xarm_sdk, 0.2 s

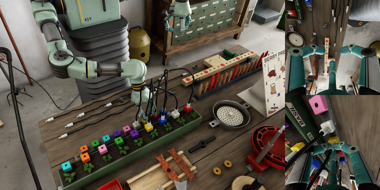R 583 10 65, 29 4 -96, -63 76 -15, 7, tips 0 -13 144, 9 4 143, -9 6 143. L 414 282 330, 0 0 -100, -81 -58 0, 42, tips 0 29 132, 25 -14 133, -25 -14 133. Base. Camera 1109 -311 802, -62 36 -70, 50 86 0
right.set_servo_cartesian([583.0, 9.8, 65.5, -170.9, 14.2, -138.5])
right.set_gripper_position(41)
right.move_thumb(0.0, -13.1, 144.5)
right.move_index(9.0, 4.1, 142.9)
right.move_middle(-9.4, 6.5, 143.3)
left.set_servo_cartesian([413.8, 281.6, 330.2, 179.9, 0.0, -54.3])
left.set_gripper_position(249)
left.move_thumb(0.0, 29.1, 132.5)
left.move_index(25.0, -14.3, 132.8)
left.move_middle(-24.8, -14.5, 132.9)
base.move(0.0, 0.0, 0.0)

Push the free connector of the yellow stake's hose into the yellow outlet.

right.set_servo_cartesian([582.7, 8.4, 55.1, -171.2, 13.7, -138.6])
right.set_gripper_position(146)
right.move_thumb(0.0, 12.6, 127.8)
right.move_index(-21.1, -12.1, 116.6)
right.move_middle(21.0, -11.8, 116.9)
left.set_servo_cartesian([415.3, 282.0, 329.8, 179.8, 0.1, -54.3])
left.set_gripper_position(252)
left.move_thumb(0.0, 29.0, 132.4)
left.move_index(24.7, -14.8, 132.8)
left.move_middle(-24.9, -14.5, 132.9)
base.move(0.1, 0.1, 0.0)
